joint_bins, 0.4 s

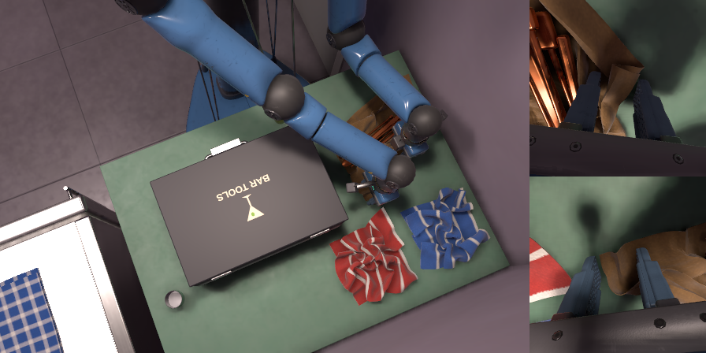R joints -40 50 29 -4 -84 -50, 539 153 14, -1 -11 -99, -100 -2 2, 40. L joints 10 5 103 0 -107 -99, 458 284 18, 1 0 -100, 100 1 1, 37. Torso joints 652. Base. Camera 674 -210 1339, -21 8 -97, 37 93 0

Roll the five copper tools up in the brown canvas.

128 126 132 126 130 129 72 129 126 130 128 127 127 69 128 128 128 128
